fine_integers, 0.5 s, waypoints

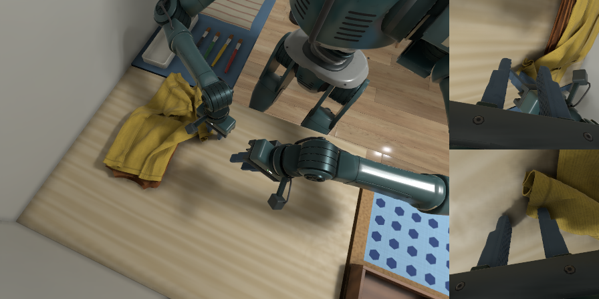R 400 -97 15, 1 -6 -100, 7 -100 6, 32. L 463 55 147, 22 -60 -77, 28 -72 64, 31. Base. Camera 631 146 684, -29 -25 -93, -68 74 1
40032,-9673,1542,30796,1101,56,3178,46294,5536,14676,24159,4439,1497,3090,0,0,0

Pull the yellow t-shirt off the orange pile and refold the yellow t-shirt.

40029,-9683,1129,30789,1094,58,3178,46315,5525,14668,24159,4439,1497,3090,-11,-5,-3
